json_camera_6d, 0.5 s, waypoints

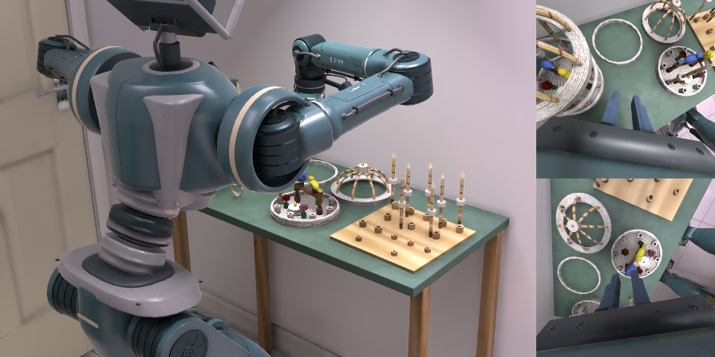R 96 -83 1869, 3 91 42, -22 41 -88, 20. L -75 -73 1997, 57 71 42, 16 40 -90, 21. Base. Camera 864, -4 -91 -41
{"right": {"position": [0.096, -0.083, 1.869], "rotation": [0.976, 0.062, -0.210, -0.217, 0.415, -0.884], "gripper": 0.020}, "left": {"position": [-0.075, -0.073, 1.997], "rotation": [0.807, -0.578, -0.118, 0.157, 0.404, -0.901], "gripper": 0.021}, "base": [0.000, 0.000, 0.000]}

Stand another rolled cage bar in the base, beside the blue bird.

{"right": {"position": [0.278, -0.075, 1.857], "rotation": [0.976, 0.056, -0.213, -0.217, 0.410, -0.886], "gripper": 0.020}, "left": {"position": [-0.075, -0.073, 1.997], "rotation": [0.807, -0.578, -0.118, 0.157, 0.404, -0.901], "gripper": 0.021}, "base": [0.000, 0.000, 0.000]}
